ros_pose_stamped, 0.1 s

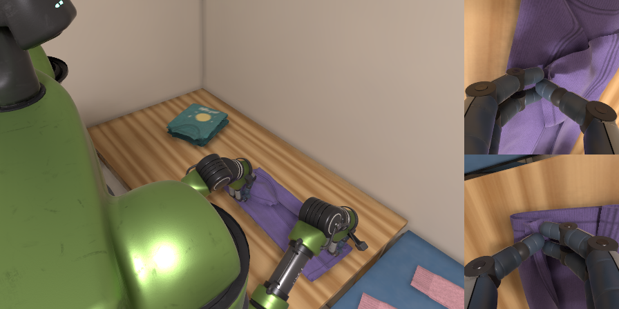R 632 -153 28, 26 -3 -96, -96 10 -27, 0, tips 0 -6 142, 12 7 145, -12 7 144. L 564 152 36, 37 5 -93, 92 13 38, 0, tips 0 3 141, 12 -7 144, -12 -5 144. Base. Camera -9 -394 819, 53 57 -63, 76 -65 5
right_pose: {position: {x: 0.6316, y: -0.1529, z: 0.0284}, orientation: {x: -0.662, y: 0.738, z: -0.099, w: 0.090}}
right_gripper: {position: 0.0000}
right_thumb: {thumb_x: 0.0000, thumb_y: -0.0059, thumb_z: 0.1416}
right_index: {index_x: 0.0115, index_y: 0.0072, index_z: 0.1446}
right_middle: {middle_x: -0.0115, middle_y: 0.0074, middle_z: 0.1445}
left_pose: {position: {x: 0.5636, y: 0.1520, z: 0.0365}, orientation: {x: 0.644, y: 0.740, z: 0.146, w: 0.126}}
left_gripper: {position: 0.0000}
left_thumb: {thumb_x: 0.0000, thumb_y: 0.0025, thumb_z: 0.1407}
left_index: {index_x: 0.0115, index_y: -0.0065, index_z: 0.1445}
left_middle: {middle_x: -0.0115, middle_y: -0.0050, middle_z: 0.1443}
base: {forward: 0.0000, left: 0.0000, turn_left: 0.000}

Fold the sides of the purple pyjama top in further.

right_pose: {position: {x: 0.6282, y: -0.1525, z: 0.0306}, orientation: {x: -0.662, y: 0.738, z: -0.099, w: 0.090}}
right_gripper: {position: 0.0213}
right_thumb: {thumb_x: 0.0000, thumb_y: -0.0203, thumb_z: 0.1465}
right_index: {index_x: 0.0115, index_y: 0.0181, index_z: 0.1467}
right_middle: {middle_x: -0.0115, middle_y: 0.0174, middle_z: 0.1464}
left_pose: {position: {x: 0.5609, y: 0.1516, z: 0.0378}, orientation: {x: 0.644, y: 0.740, z: 0.146, w: 0.125}}
left_gripper: {position: 0.0174}
left_thumb: {thumb_x: 0.0000, thumb_y: 0.0165, thumb_z: 0.1457}
left_index: {index_x: 0.0115, index_y: -0.0155, index_z: 0.1464}
left_middle: {middle_x: -0.0115, middle_y: -0.0150, middle_z: 0.1463}
